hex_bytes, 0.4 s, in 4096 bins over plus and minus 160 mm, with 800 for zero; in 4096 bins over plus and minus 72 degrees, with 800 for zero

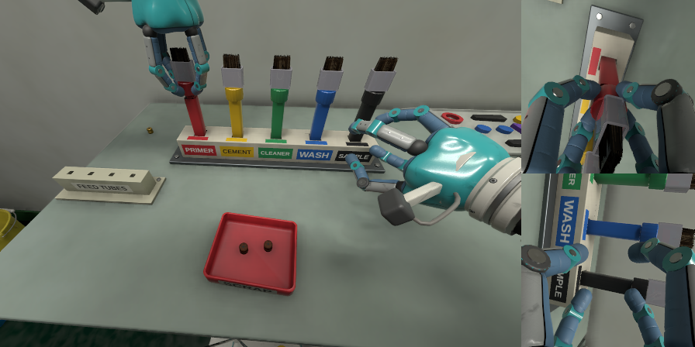R 152 161 219, -38 27 89, 56 -70 45, 49, tips 0 -31 123, 31 0 123, 0 31 123, -31 0 123. L -119 123 321, -1 100 0, -82 -1 57, 21, tips 0 18 122, 17 0 123, 0 -17 122, -17 0 123. Base. Head 12 46. Camera 269, 0 72 69, 100 0 0

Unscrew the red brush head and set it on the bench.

8008008008008008009C98008008008008008008008008008008008007F780072D8008026A6F2E8007F68057FA8007F980080C7E680D8007F2800800800800800
